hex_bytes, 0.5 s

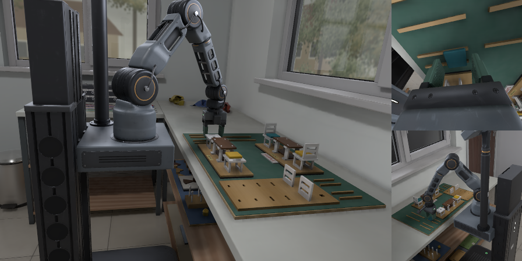R 96 322 1163, 0 100 -1, 98 0 22, 58. Base. Camera 372, 2 26 97, 100 -6 0

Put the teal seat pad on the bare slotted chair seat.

81C7F88CB8027FE81E9AA800800800
